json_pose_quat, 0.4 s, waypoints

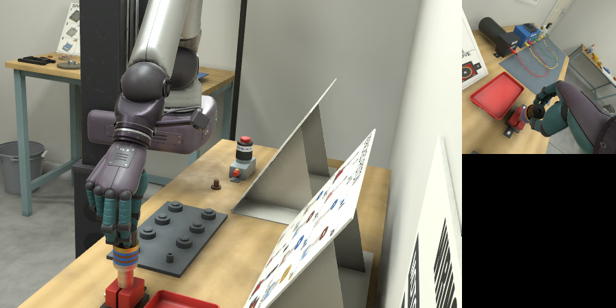R 119 -499 135, 1 1 -100, -6 -100 -1, 27, tips 15 23 124, 24 65 125, 6 66 125, -10 40 60, -21 40 54. Base. Camera 354 -1195 536, -11 93 -34, 99 15 8
{"arm": {"position": [0.119, -0.499, 0.135], "rotation": [0.004, -0.999, 0.032, -0.004], "gripper": 0.027, "thumb": [0.015, 0.023, 0.124], "index": [0.024, 0.065, 0.125], "middle": [0.006, 0.066, 0.125], "ring": [-0.010, 0.040, 0.060], "little": [-0.021, 0.040, 0.054]}, "base": [0.000, 0.000, 0.000]}

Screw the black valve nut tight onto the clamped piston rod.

{"arm": {"position": [0.118, -0.500, 0.135], "rotation": [0.002, -0.957, 0.290, 0.001], "gripper": 0.012, "thumb": [0.017, 0.042, 0.120], "index": [0.022, 0.056, 0.122], "middle": [0.006, 0.055, 0.121], "ring": [-0.010, 0.041, 0.057], "little": [-0.021, 0.041, 0.052]}}
